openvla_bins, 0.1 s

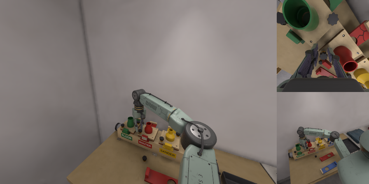R 4 253 661, 0 96 29, 95 -9 31, 29. Base. Camera 570, 0 -96 -29

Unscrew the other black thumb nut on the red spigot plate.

132 131 118 128 128 128 62 128 128 128
